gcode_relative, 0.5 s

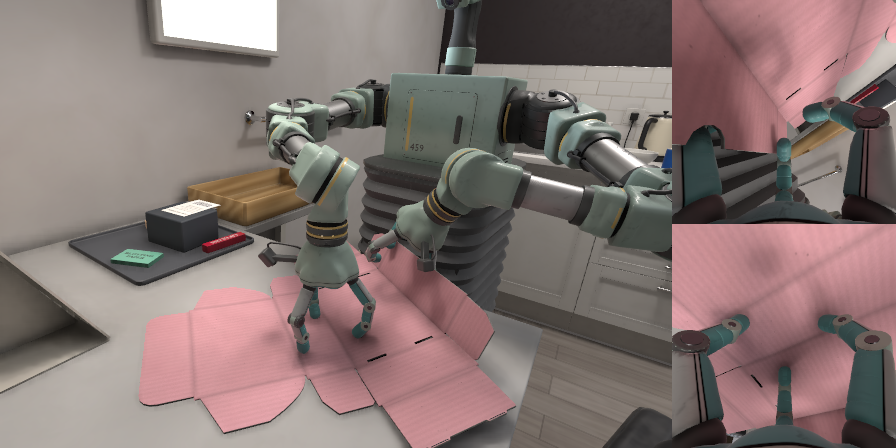R 559 60 18, -2 3 -100, -100 0 2, 84, tips 0 -51 146, 44 25 146, -41 25 144. L 369 54 72, -10 -60 -79, 93 -34 14, 48, tips 0 31 133, 27 -22 134, -26 -15 133. Base. Camera 978 379 381, -76 -56 -34, -61 79 5

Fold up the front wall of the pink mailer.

T1 G91 G1 X0.4 Y-0.2 Z-0.3 A0.0 B0.0 C0.0 S94.1
T1 M100 (index) 1.1 0.7 -0.2
T1 M100 (middle) -4.8 1.8 1.9
T2 G91 G1 X25.7 Y-8.6 Z-10.3 A-0.2 B0.2 C-0.3 S41.6
T2 M100 (index) -2.6 4.1 -2.9
T2 M100 (middle) -0.1 -1.0 -1.0
